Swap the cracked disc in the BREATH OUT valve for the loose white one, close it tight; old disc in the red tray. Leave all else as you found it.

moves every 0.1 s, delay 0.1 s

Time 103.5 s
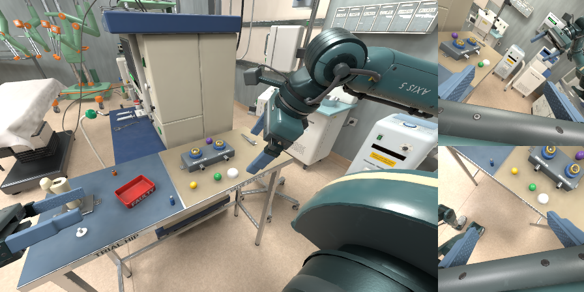C535 R518559328464590526519480596110e609531304 L438567298577507563560460431110e397600199 E464535

hold
R500497500e500497500 L500497500
R500490500e500490500 L500490500e500490500
R500482500e500483501 L500482500e500482500
R500476500e499479502 L500476500e499477501
R500474500e499479503 L500474500e499476501
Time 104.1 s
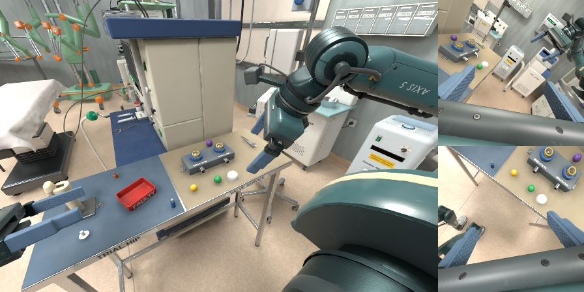C535 R518559328464590526519480596110e609532304 L438566298577507563560460431110e397602199 E464535

R500477500e499478501 L500477500e500478500
R500483500e501476497 L500483500e502480498
R500491500e502484496 L500492500
hold
hold
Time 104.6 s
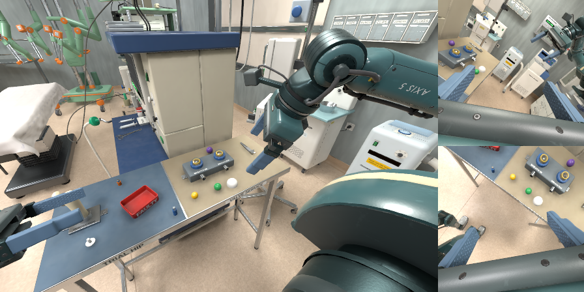C535 R518560328464590526519480596110e609530304 L438567298577507563560460431110e397601199 E464535

hold
R500500500
L499498500
L494489504
L487477508
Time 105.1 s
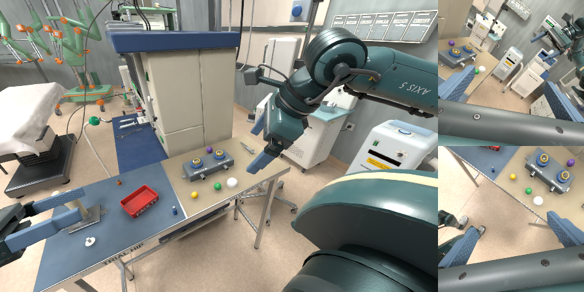C535 R518559328464590526519480596110e609530304 L437566298577507563560460431110e397600199 E464535

L480466512
L476460515
L475458516
L475457516
L475457516
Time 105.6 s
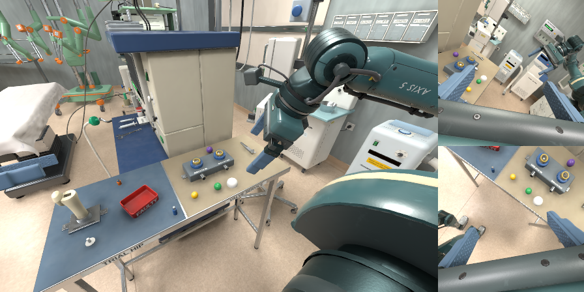C535 R518559328464590526519480596110e609530304 L426548305577507563560460431110e390591210 E464535

L476459516
L479464514
L484472510
L491485505
L496494502
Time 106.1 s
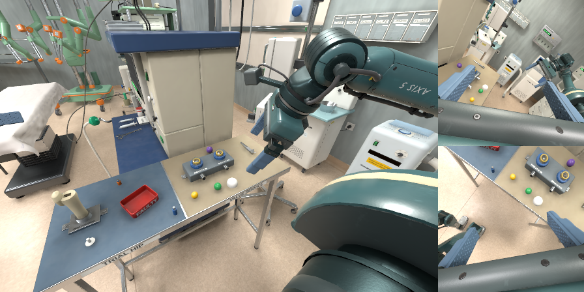C535 R518559328464590526519480596110e609530304 L415530312577508563560460431110e384577223 E464535

hold
hold
hold
B506496502
B518489505
B531480508
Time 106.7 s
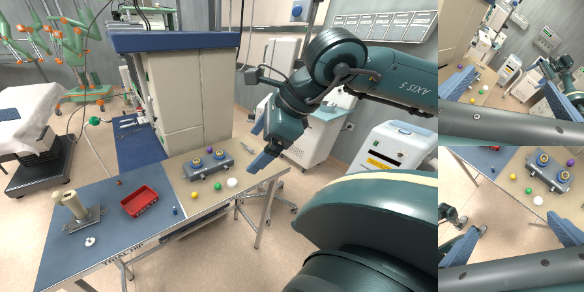C535 R518559328464590526519480596110e609531304 L415529312577507563560460431110e384576224 E464535

B541474510
B547470512
B547470512
B543473512
B534479509
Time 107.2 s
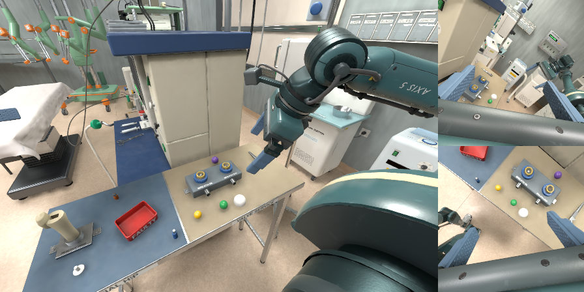C535 R518559328464590526519480596110e609530304 L415529312577508563560460431110e384576224 E464535

B522486506
hold
hold
hold
hold
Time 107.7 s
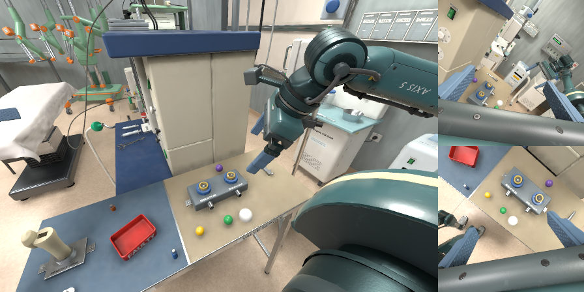C535 R518559328464590525519480596110e609530304 L415529312577508563560460431110e384576224 E464535

hold
hold
hold
hold
hold
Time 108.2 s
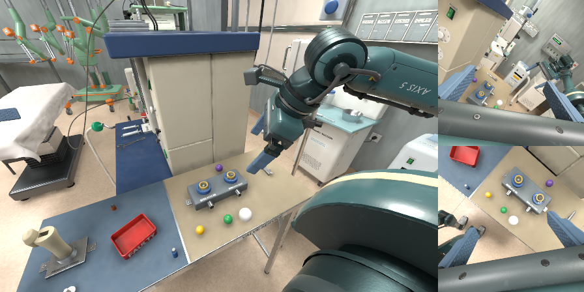C535 R518559328464590526519480596110e609530304 L415529312577507563560460431110e384576224 E464535

E503501
E522509
E552521
E581533
E595539
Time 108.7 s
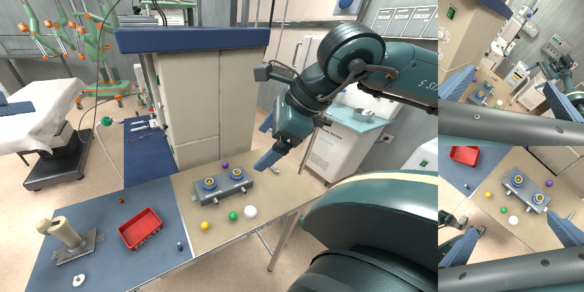C537 R525559326466590528526480594110e615530296 L421528319582507557555460427110e384575233 E469537

E586536
E558524
hold
hold
hold
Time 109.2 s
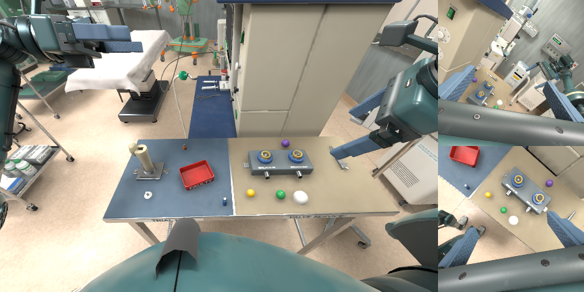C546 R560555311479590539560480578110e632526249 L461525343597507522523460411110e394572277 E491546

hold
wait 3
R500500501500501500500
R501500503499503502500
R502500506499506503500e500503504
R504499509498510505500e500506507
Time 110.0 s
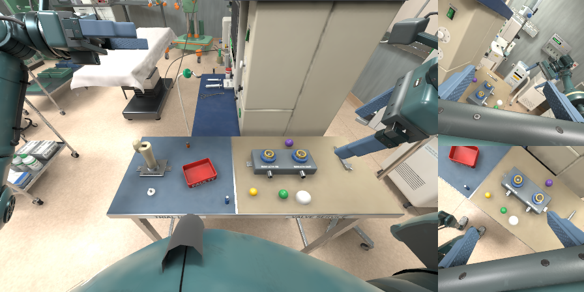C546 R562555310479590539562481576110e632527247 L463525343597507521522460411110e395572279 E491546

R505500512497514507500e500509510
R506500516497518508500e501509510
R507502518496521509500e501511512
R508503521495524511500e500514515
R509504523493527512500e499515517
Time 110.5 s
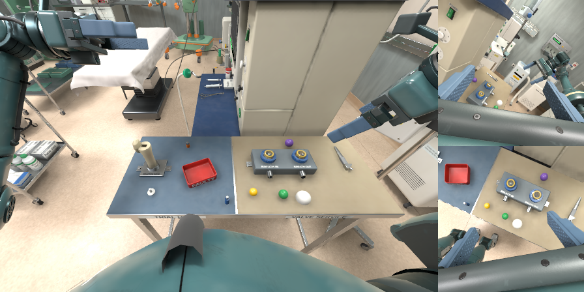C546 R564555317479589540582494557110e632531252 L463525343597507521522460411110e395572279 E491546

R511507525492530513500e498516519
R511510526491533513500e497519519
R511512527491534513500e497520520
R511515528490537514500e496520521
R511520527488539514500e494520521
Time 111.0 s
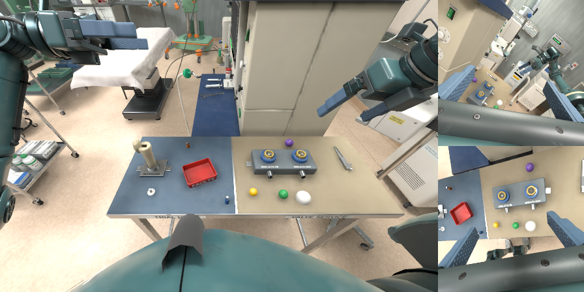C546 R569559331479590539598521505110e631540262 L463525343597507521522460411110e395572279 E491546

R511523527488540513500e491521523
R510525526487540512500
R509529524487541511500
R507530521487541509500
R505532519487541508500
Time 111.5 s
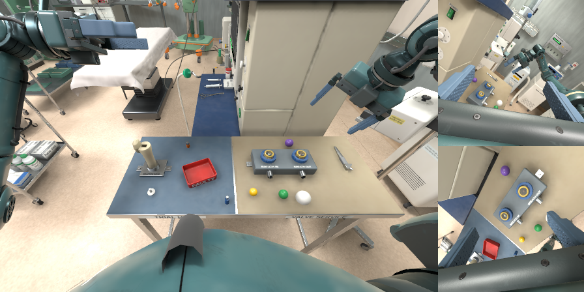C546 R575571345482593531568535435110e626551273 L463525343597507521522460411110e395572279 E491546

R504533517487540506500
R503534514487538505500e485521518
R501533511488537503500e484521517
R500532509489535501500
R499531507490533500500
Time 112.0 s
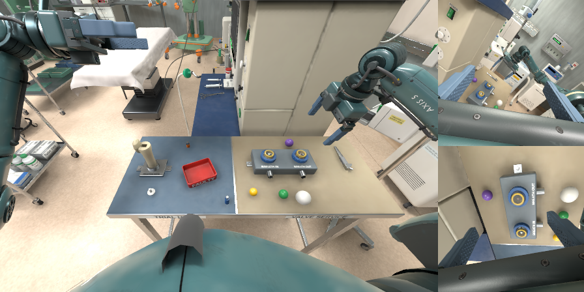C546 R577588353489598519503519402110e619561283 L463525343597508521522460411110e395572279 E491546

R498529505491531499500
R497526504492528498500
R497523503493524498500
R497520501494521498500
R498516500495517498500
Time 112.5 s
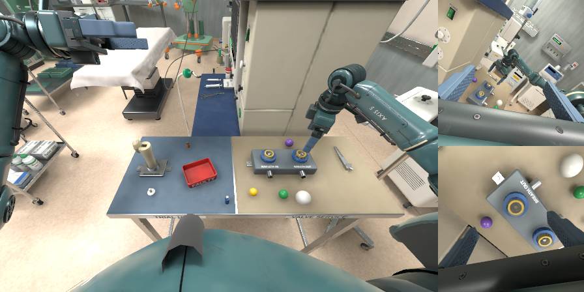C546 R576602357496600506452504412110e612568289 L463525343597507521522460411110e395572279 E491546

R498513500496513498500
R498509500497509498500
R499505500498506498500
R500502500
hold
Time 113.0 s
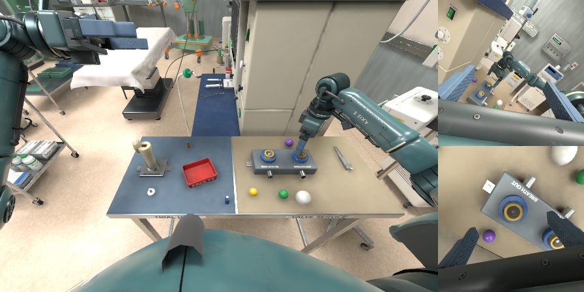C546 R575609357500600500434500425110e608571292 L463525343597507521522460411110e395572279 E491546

hold
R500509496501500500460
R501518492
R501524493
R501524498
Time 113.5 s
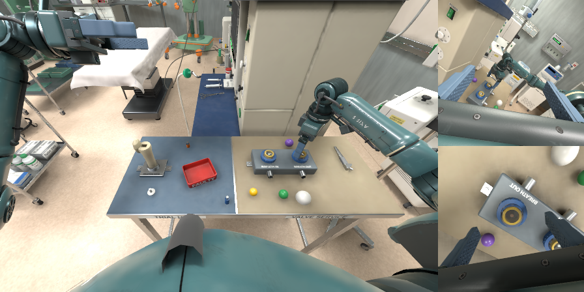C546 R575612355500600500433500425099e609572290 L463525343597507521522460411110e395572279 E491546

R500521500
R500516500
R500509500
R500505499
R500502500
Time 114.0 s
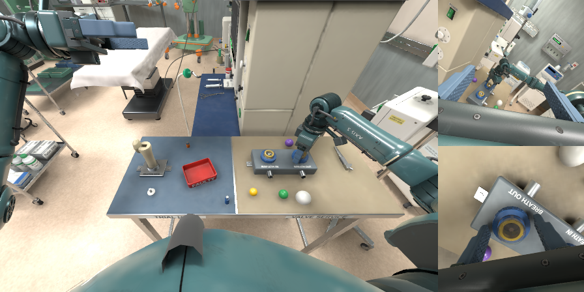C546 R575622355500600500433500426070e609575288 L463525343597507521522460411110e395572279 E491546

hold
R500499501500500500479
hold
R500500500
hold
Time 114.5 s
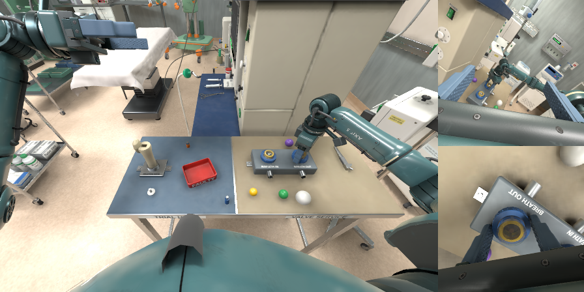C546 R575622355500600500433500426056e609575288 L463525343597507521522460411110e395572279 E491546

hold
hold
R501500500500477501490
R501500500499454501500
R501500500499443501500
R501500500499442501500
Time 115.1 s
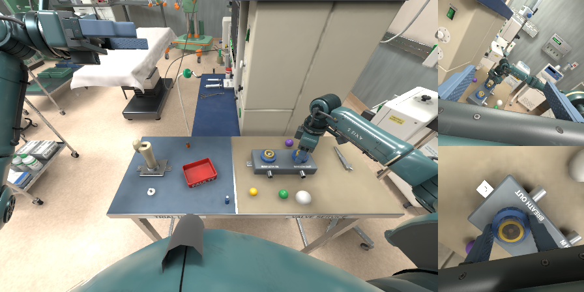C546 R575622355500600500459500409055e610574288 L463525343597507521522460411110e395572279 E491546

R501500501499442501500
R501500501498441501500
R501500501498441501500
R501500501499442500500
R501500501499442500500
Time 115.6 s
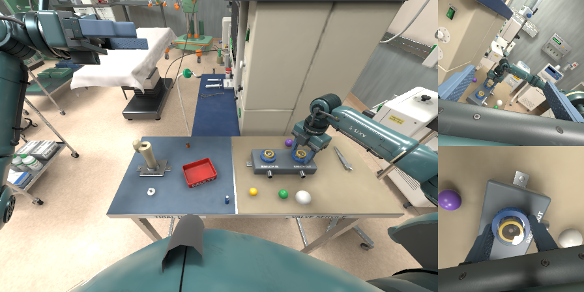C546 R575622355499600500558501419055e611570289 L463525343597507521522460411110e395572279 E491546

R501500501499441500500
R501499501499441501500
R501499501500442501500
R501499501500442502500
R501499501499442502500
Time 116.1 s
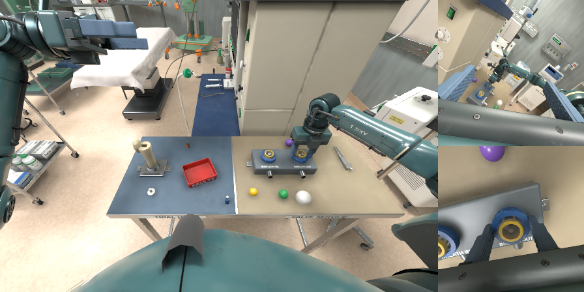C546 R575622354501600500600499510055e612567290 L463525343597507521522460411110e395572279 E491546

R501499501499442502500
R501499501498442502500
R501499501498442502500
R501499501497442502500
R501499501497441501500
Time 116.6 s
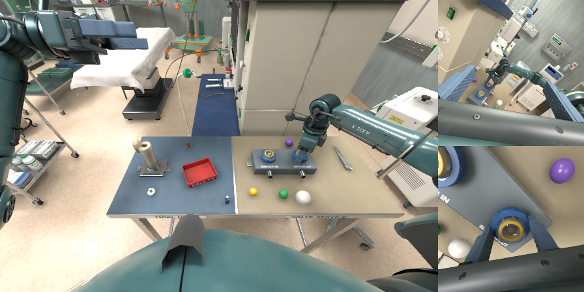C546 R575622354501600502542498591055e613565290 L463525343597507521522460411110e395572279 E491546

R501499501497441501500
R501499501497441501500
R501499501497442501500
R501499501497442500500
R501498501498442500500
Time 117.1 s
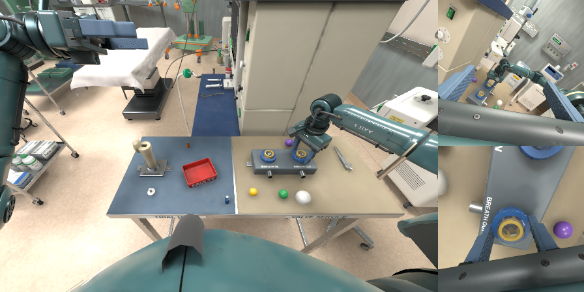C546 R575622355499600501442498582055e614563290 L463525343597507521522460411110e395572279 E491546

R501498501498441500500
R501498501499445500512
R501498501499464499500
hold
R500501500499498500500
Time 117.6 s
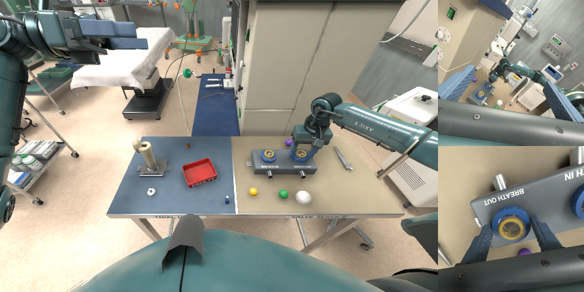C546 R575621355500600501400500504066e614561290 L463525343597507521522460411110e395572279 E491546

R500501500500504500500
R500500500500523500500
R500500500500544499500
R500500499501556499500
R499500499501558499500
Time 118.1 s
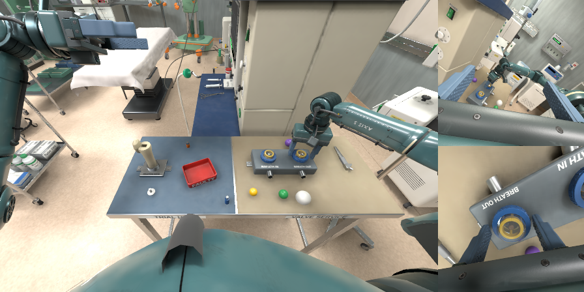C546 R575622355500600500406500533067e613562291 L463525343597507521522460411110e395572279 E491546

R500500500501558499500
R500501500501558499500
R500500500501559499500
R500500500501559499500
R500500500501558499500
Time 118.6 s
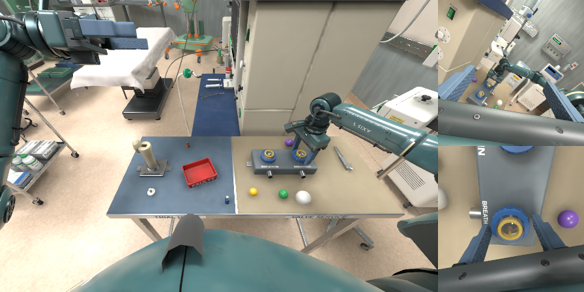C546 R575622355500600500481500598067e613564290 L463525343597507521522460411110e395572279 E491546

R500500500501558499500
R500500500501558499500
R500500500501559499500
R500500500501559499500
R499500500501557499500
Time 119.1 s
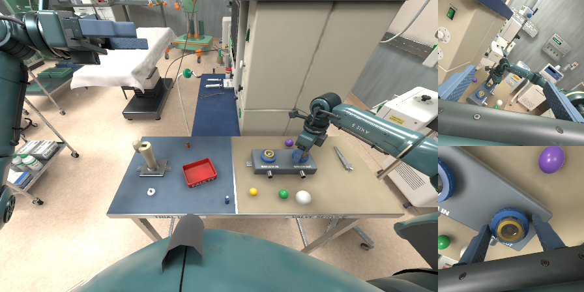C546 R575622355500600500576500565067e612566290 L463525343597507521522460411110e395572279 E491546

R499500500500558499500
R500501499500558499500
R501500500501557499500
R500500500501558499500
R500500500501558499500
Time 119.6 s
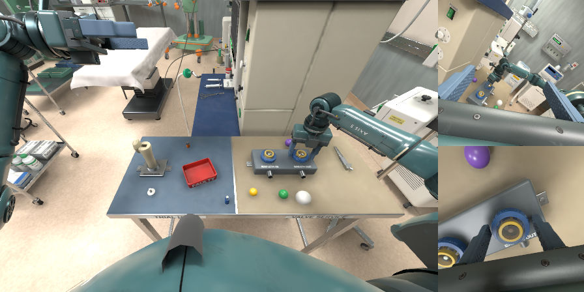C546 R575622355500600500595500468067e612568289 L463525343597507521522460411110e395572279 E491546

R500500500501558499500
R500500500500558499500
R499500500500558499500
R499501499500558499500
R500501499501558498500
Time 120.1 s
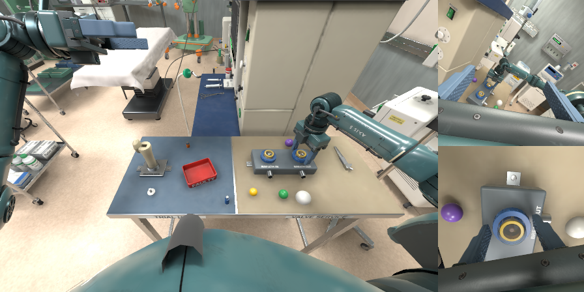C546 R575621355500600500520500402067e610571289 L463525343597507521522460411110e395572279 E491546

R500500500501557498500
R500500500500554499500
R500500500500535500500
R500500500500514500500
hold
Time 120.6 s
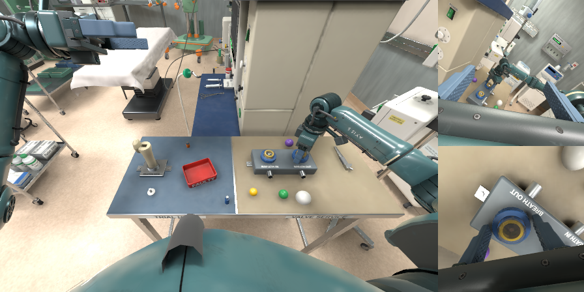C546 R575622355500600500434500425067e609575288 L463525343597507521522460411110e395572279 E491546

R500500500500500500485
hold
hold
hold
hold
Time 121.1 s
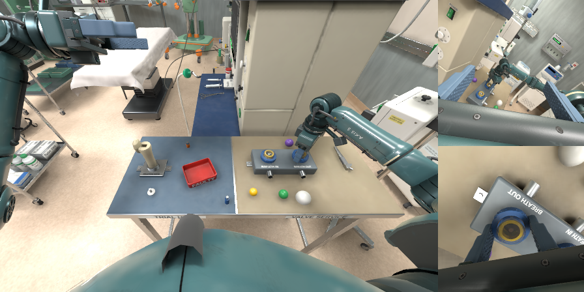C546 R575622355500600500433500426055e609575288 L463525343597507521522460411110e395572279 E491546

hold
R500500500500476500495
R500499500500453501500
R501499501499443501500
R501499501499442501500
R501499501499443502500
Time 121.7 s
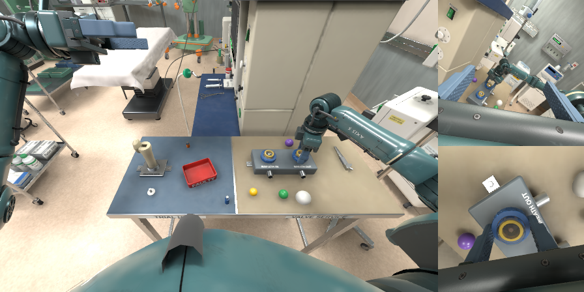C546 R575622355501600500480501402055e610573288 L463525343597507521522460411110e395572279 E491546

R501499501498442502500
R501499501498442501500
R501499501499442501500
R501499501499442501500
R501499501499442501500
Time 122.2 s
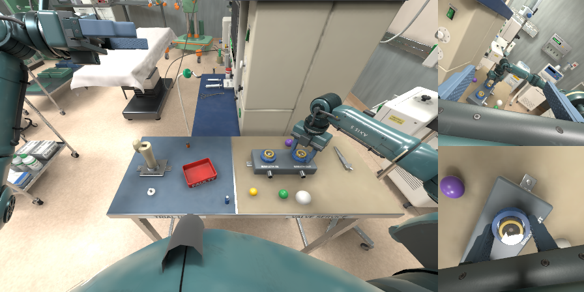C546 R575622355500600501574501433055e612569289 L463525343597507521522460411110e395572279 E491546

R501499501499442501500
R501499501499442501500
R501499501499442501500
R501499501499442501500
R501499501499442501500
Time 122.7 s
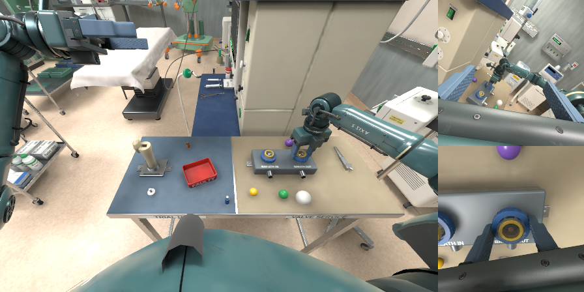C546 R575622354500600500595500530055e612566290 L463525343597507521522460411110e395572279 E491546

R501499501499442502500
R501499501498442502500
R501499501498443502500
R501499501498443502500
R501498501498442501500
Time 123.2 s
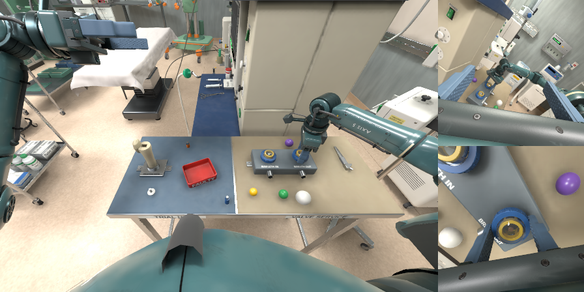C546 R575621354501600501522499598055e613564290 L463525343597507521522460411110e395572279 E491546

R501498501498441501500
R501498501497443501500
R501498501497443500500
R501498502498442500500
R501498502498441500500
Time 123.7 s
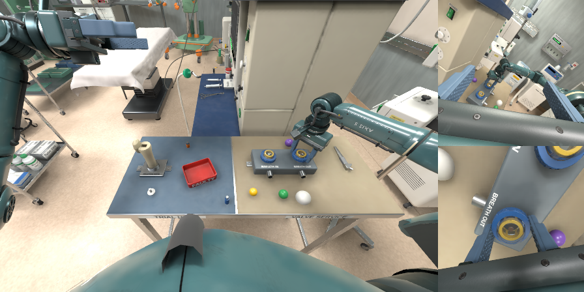C546 R575621354499600501427499568055e614562290 L463525343597507521522460411110e395572279 E491546

R501498502499446500512
R501498502500465500500
R501500500
hold
R500500500499504499500
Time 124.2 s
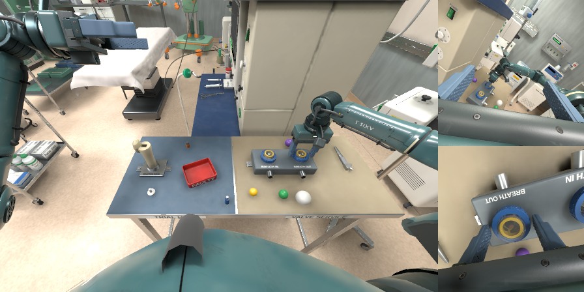C546 R575621355499600501400499502067e614561290 L463525343597507521522460411110e395572279 E491546

R500500500500523499500
R500500500501544499500
R500500499501556499500
R499500500500557500500
R499500500501558500500
